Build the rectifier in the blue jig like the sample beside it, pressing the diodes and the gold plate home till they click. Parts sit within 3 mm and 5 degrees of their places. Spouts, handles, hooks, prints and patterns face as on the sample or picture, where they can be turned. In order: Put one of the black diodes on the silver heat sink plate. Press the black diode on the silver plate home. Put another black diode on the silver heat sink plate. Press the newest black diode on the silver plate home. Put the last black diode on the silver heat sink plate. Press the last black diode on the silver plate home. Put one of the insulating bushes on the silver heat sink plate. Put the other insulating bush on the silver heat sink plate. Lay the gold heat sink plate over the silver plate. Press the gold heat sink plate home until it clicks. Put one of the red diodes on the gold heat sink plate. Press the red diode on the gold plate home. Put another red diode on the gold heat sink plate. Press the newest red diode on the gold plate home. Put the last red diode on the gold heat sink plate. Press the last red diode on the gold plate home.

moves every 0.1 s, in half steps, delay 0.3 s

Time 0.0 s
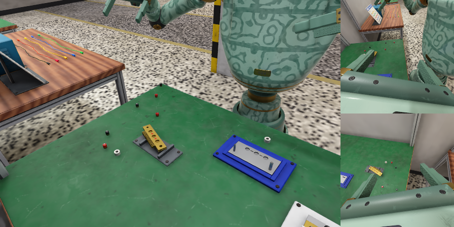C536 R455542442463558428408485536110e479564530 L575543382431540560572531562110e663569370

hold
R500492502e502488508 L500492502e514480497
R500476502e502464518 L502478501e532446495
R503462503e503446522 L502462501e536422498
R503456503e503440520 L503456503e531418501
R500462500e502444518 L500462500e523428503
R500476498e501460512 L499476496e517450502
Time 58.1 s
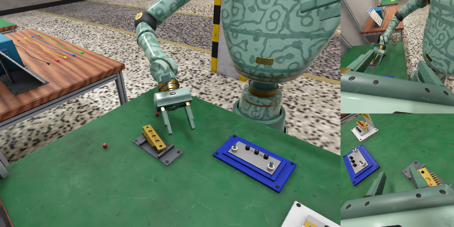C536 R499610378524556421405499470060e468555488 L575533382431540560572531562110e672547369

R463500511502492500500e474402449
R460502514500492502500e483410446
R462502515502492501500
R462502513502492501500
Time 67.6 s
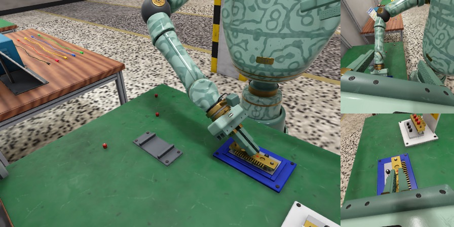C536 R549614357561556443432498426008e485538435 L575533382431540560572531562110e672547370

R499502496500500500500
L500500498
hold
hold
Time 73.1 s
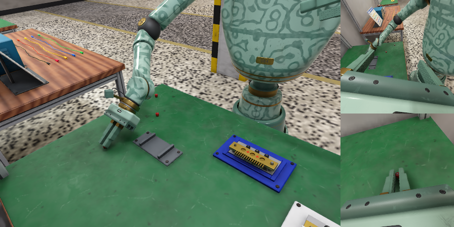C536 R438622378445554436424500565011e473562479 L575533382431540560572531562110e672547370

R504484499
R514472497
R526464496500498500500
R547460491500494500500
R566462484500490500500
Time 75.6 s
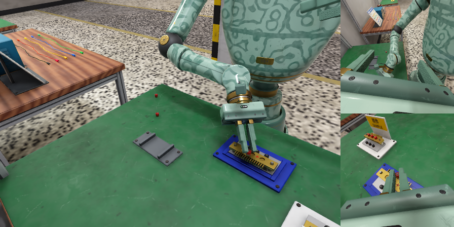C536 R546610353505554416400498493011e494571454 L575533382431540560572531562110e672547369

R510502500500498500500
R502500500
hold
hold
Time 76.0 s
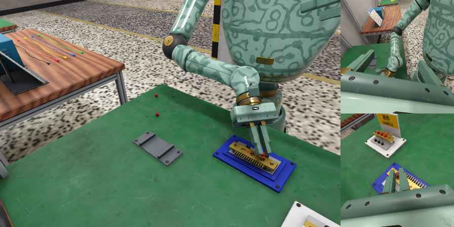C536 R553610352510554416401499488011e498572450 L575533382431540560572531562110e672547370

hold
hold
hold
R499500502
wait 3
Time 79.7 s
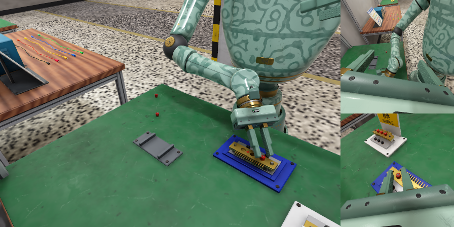C536 R553612351510554416401499487021e499572450 L575533382431540560572531562110e672547370

hold
R500504502
R500506502
R500508502
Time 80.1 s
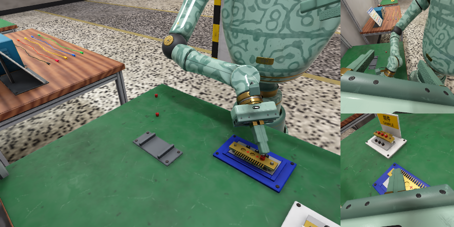C536 R553609352510554417401499488000e498571450 L575533382431540560572531562110e672547370

R500512500
R500516500
R500524502
R499530502
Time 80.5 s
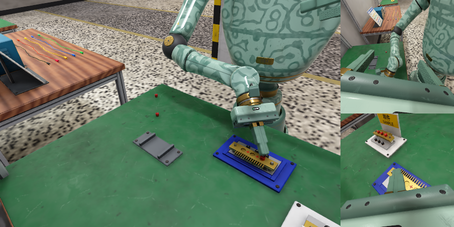C536 R553610352510554416401499487000e498571450 L575533382431540560572531562110e672547370

R497534503
R497538503
hold
hold
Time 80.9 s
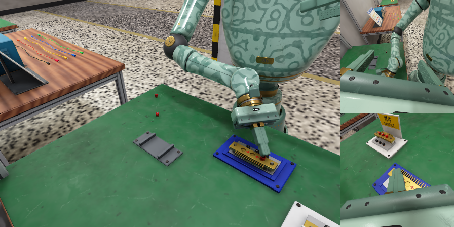C536 R554611351510552415401499487000e499572450 L575533383431540560572531562110e672547370

hold
hold
R493526506
R493518506
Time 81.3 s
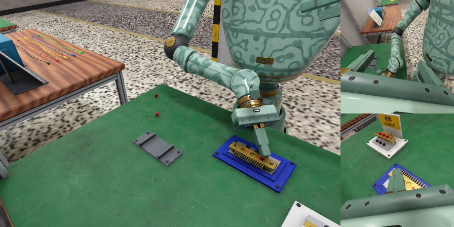C536 R554611351511551415401499487000e499572450 L575533383431540560572531562110e672547370

R490500511
R482486521506502501533
R465482543504504501500
R455484560502508500500
R444494575502516500500
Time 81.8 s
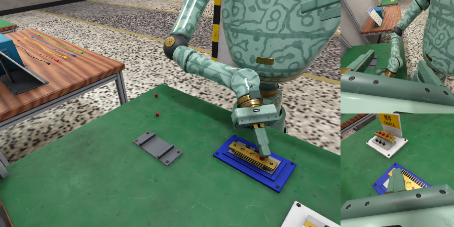C536 R554611351511553416401499487000e499572450 L575533382431539560572531562110e672547370

R436498585504524499500
R431500590504530499500
R427500593502532500500
R427500593502532500500
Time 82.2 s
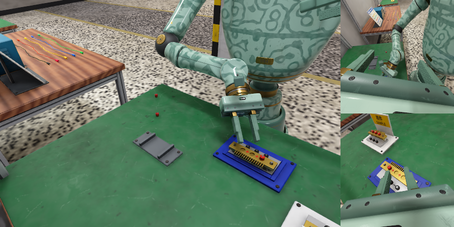C536 R544608364505554416400499494033e490572461 L575533382431540560572531562110e672547370

R427500591502534500500
R425500594504534499500
R425500594504534499500
R426500596502534500500
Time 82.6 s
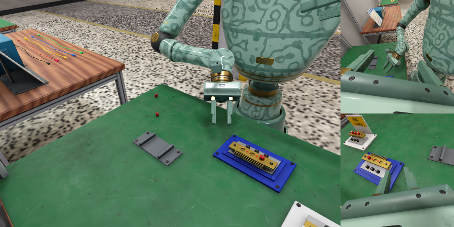C536 R529608384487556418401501516033e484574480 L575533382431540560572531562110e672547370

R428500595502532500500
R426500596504532499500
R425500594504534499500
R426502596502534500500
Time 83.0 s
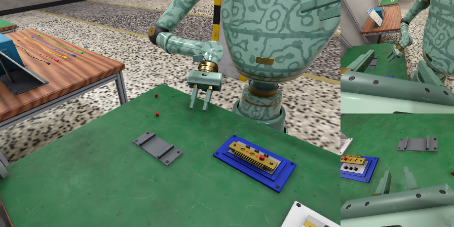C536 R513608404469558425408501540033e481572498 L575533382431540560572531562110e672547370

R426502596502534501500
R428504595504534501500
R429508593504532499500
R437512583502530500500
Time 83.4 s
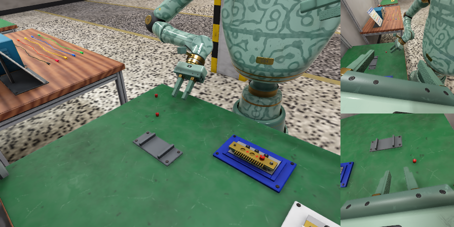C536 R497608425453561436420502560033e476562514 L575533382431540560572531562110e672547370

R447518570502526500500
R457524553502522500500
R470526538502516500500
R481520525502510500500
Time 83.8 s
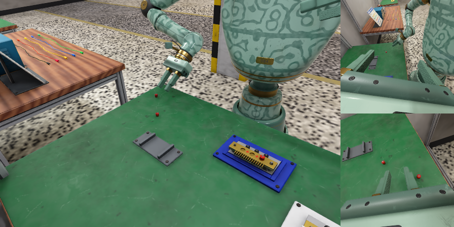C536 R482610444440562449436501577033e472549524 L575533382431540560572531562110e672547370

R490512517502506500500
R496506507
R499502502
hold
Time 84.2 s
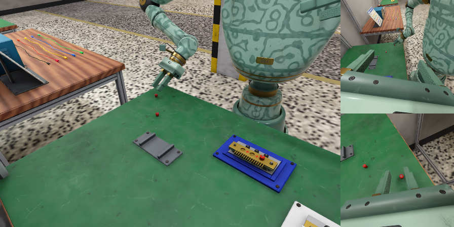C536 R475615454435563458446501584033e471545526 L575533382431540560572531562110e672547370

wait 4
R502500500
hold
hold
hold
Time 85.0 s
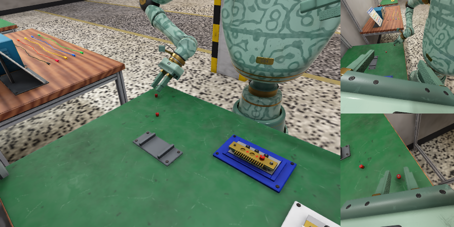C536 R475616454435563459447500585033e472545526 L575533382431540560572531562110e672547370

R500504498
R498512499
R498518499
R498522499
R498520499
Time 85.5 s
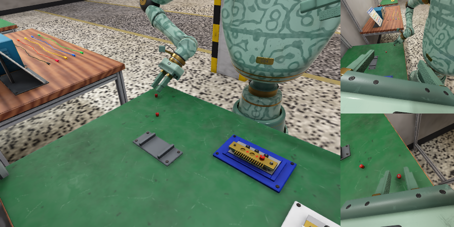C536 R475616454435563459447500585033e472545526 L575533382431540560572531562110e672547370

R498516499
R500510500
hold
hold
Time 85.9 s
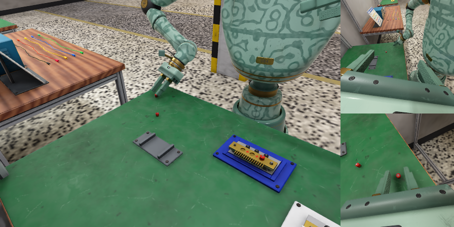C536 R474621453435563459447500585033e473548526 L575533382431540560572531562110e672547370

R500500500498500500467
hold
hold
hold
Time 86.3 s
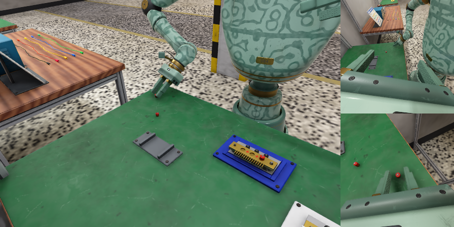C536 R474622453435563459447500585033e473549526 L575533382431540560572531562110e672547370

hold
hold
R500490500
R502480500
R508464492e490488494
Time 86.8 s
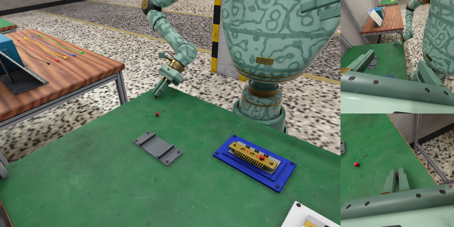C536 R474622453435563458447501585009e473549526 L575533382431540560572531562110e672547370

R516452480500498500500
R529446458500492500500
R545446438500486500500
R558460423500478500500
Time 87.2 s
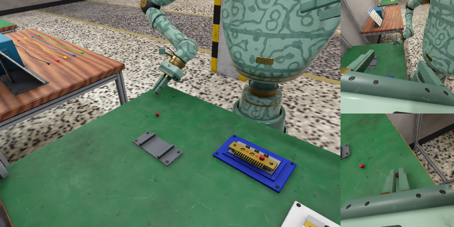C536 R476615451435563458446501584009e472547525 L575533382431540560572531562110e672547369

R565476411500470500500
R570486405498466500500
R575490406498466500500
R575494406500468500500e520552429
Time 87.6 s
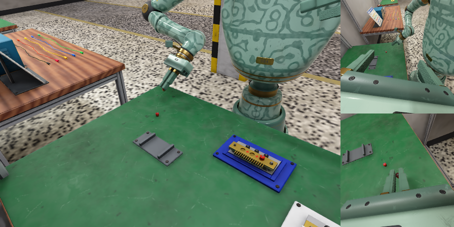C536 R487606435442563449434500575009e475558519 L575533382431540560572531562110e672547369

R575498406500468500500e519544422
R572500405500466498500e519536424
R573502407500466498500e519530424
R573502407500466498500e518520418
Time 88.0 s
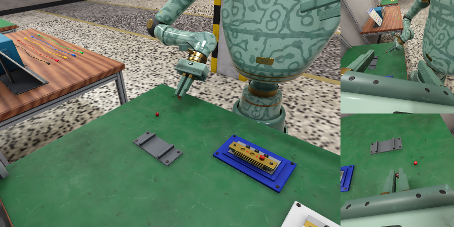C536 R501605417453563438420499559009e479568508 L575533382431540560572531562110e672547369

R573500407500468498500e517512416
R573500407500468498500
R573502409500468500500
R573502409500466500500
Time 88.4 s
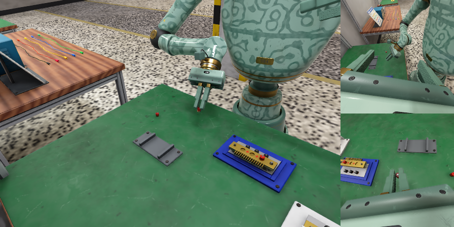C536 R517605396470563428407499538009e483575490 L575533382431540560572531562110e672547369

R573504409500466498500
R568506412500470498500
R561508420500472498500
R551512437500476498500
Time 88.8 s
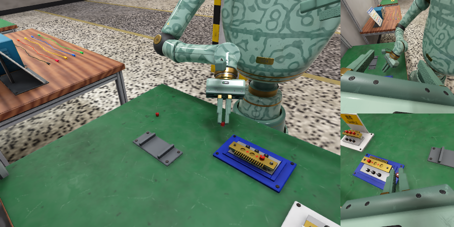C536 R533605375488563423401499514009e488575471 L575533382431540560572531562110e672547370

R538518452500482500500
R526518469500488500500
R513514485500492498500
R505510495
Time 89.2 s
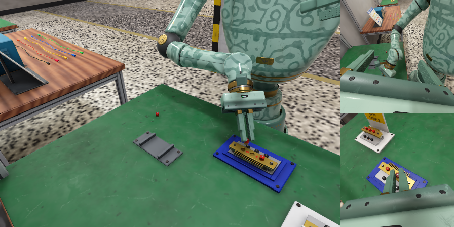C536 R545607359503563423400499495009e493572456 L575533382431540560572531562110e672547370

hold
hold
hold
hold
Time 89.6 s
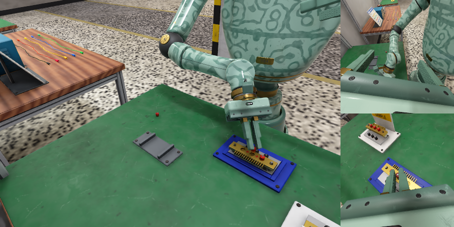C536 R548610356507563423400499490009e495570452 L575533382431540560572531562110e672547370

hold
hold
R498498500
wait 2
R500500502
hold
R500504502
R500506502
R500508502
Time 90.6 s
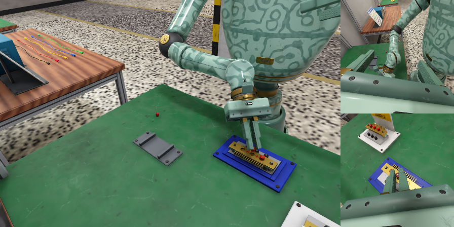C536 R548610356507563423400499490009e495570452 L575533382431540560572531562110e672547370

R500508500
R500506500
R500506500
R500506502
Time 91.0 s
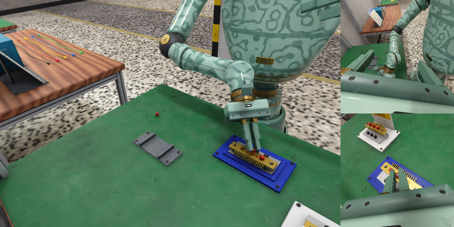C536 R548611356507563423400499490009e495571452 L575533382431540560572531562110e672547370

R500506502
hold
hold
R500500500500500500511
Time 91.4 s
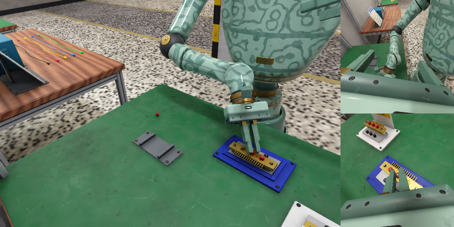C536 R548613356507563423400499490009e496571452 L575533382431540560572531562110e672547370

hold
hold
R500492502
R500486502
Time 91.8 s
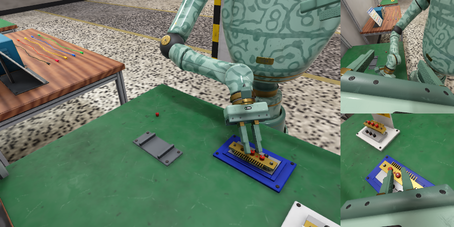C536 R548613356507563423400499490020e496571453 L575533382431540560572531562110e672547370

R500482500
R500482500500500502480
R500486500
R500492502500500500500
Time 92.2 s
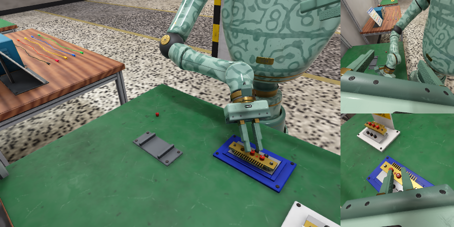C536 R548611356507563423400499490020e495571452 L575533382431540560572531562110e672547370

R500498502
R500504502
R500508502
R500508502
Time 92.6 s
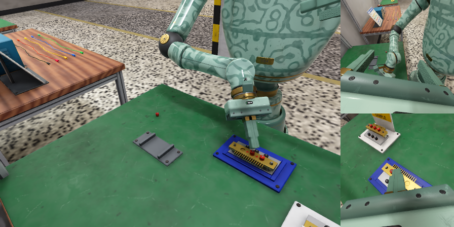C536 R548609356507563423400499490000e495570452 L575533382431540560572531562110e672547370

R500510500
R500514500
R499522502
R499528502
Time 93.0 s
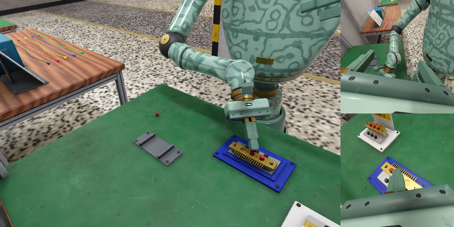C536 R548611356507563423400499490000e495571452 L575533382431540560572531562110e672547370

R497532503
R497536505
hold
hold
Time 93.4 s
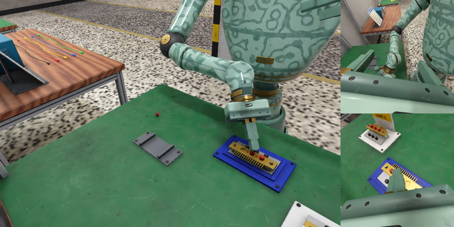C536 R548611356507561421401499490000e496571453 L575533383431540560572531562110e672547370

hold
hold
R493538506
R493540506
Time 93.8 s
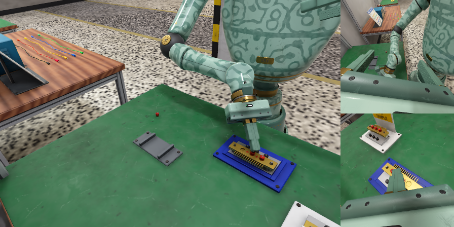C536 R549611356508560420401499490000e496572453 L575533383431540560572531562110e672547370

R493542506
R493540506
hold
hold
R493534506
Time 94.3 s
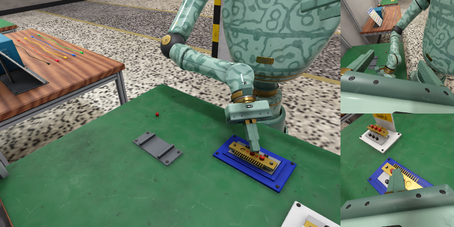C536 R549611356508560420401499490000e496572453 L575533383431540560572531562110e672547370

R492524508
R488504511
R480486519509502502533
R454482542506506501500
R426492563505514503500
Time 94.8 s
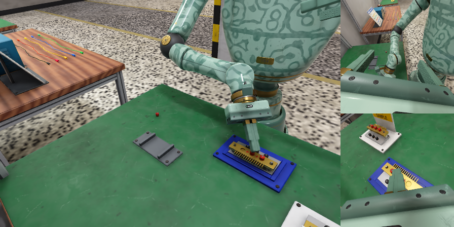C536 R549611356508561421401499490000e495571453 L575533382431539560572531562110e672547370

R420494570500520500500
R415498575500526502500
R414500578500530502500
R412500580498530500500
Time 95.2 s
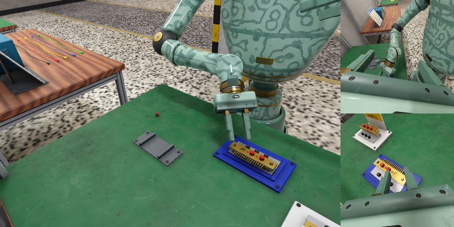C536 R536608367501563422400499499033e486570463 L574533382431540561572531562110e672547370

R410500581498530500500
R410500579500530502500
R410502579500530502500
R410502581498530500500
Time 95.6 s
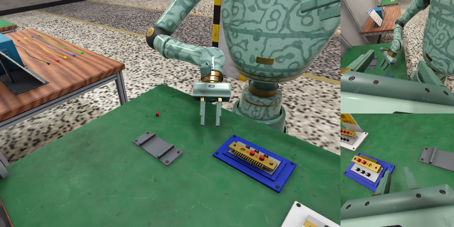C536 R519608382486562423402500517033e480570477 L575533382431540560572531562110e672547370

R410504581498530500500
R412506578498530500500
R418510573500528502500
R429516566500526502500
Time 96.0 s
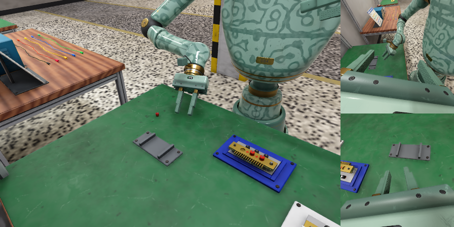C536 R500609400470562427408500538033e474565495 L575533382431540560572531562110e672547370

R444524552500522502500
R459526536500516500500
R474522522500510500500 L500500500
R487514513500506500500
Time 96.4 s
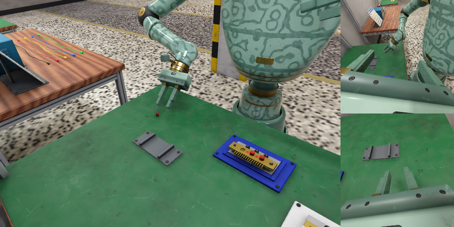C536 R483612415456561435417500556033e471557508 L575533382431540560572531562110e672547370

R496506507
R499502502
hold
hold
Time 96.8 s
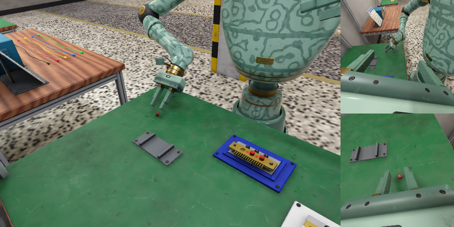C536 R479616419452561438421500561033e471555511 L575533382431540560572531562110e672547370

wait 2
R500506500
R498512499
R497518497498500500500
R497520497
R498518499
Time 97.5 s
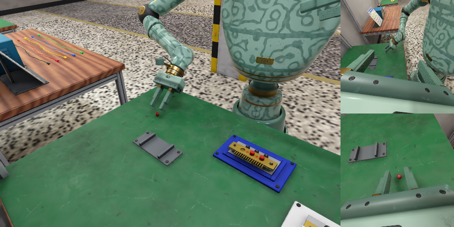C536 R478616419451561438421500561033e471555511 L575533382431540560572531562110e672547370

R500514498
R500510500
R500504500
hold
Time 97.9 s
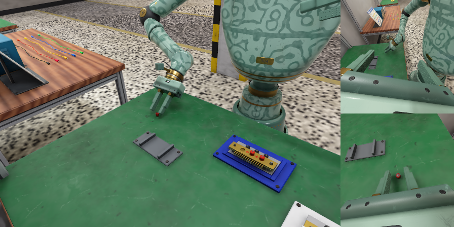C536 R478621418451561437421500561033e472558510 L575533382431540560572531562110e672547370

hold
R500500500500500500467
hold
hold
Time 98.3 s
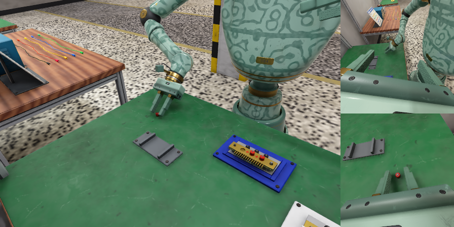C536 R478622418451561437421500561033e472558510 L575533382431540560572531562110e672547370

hold
hold
hold
R500490502
R504476499
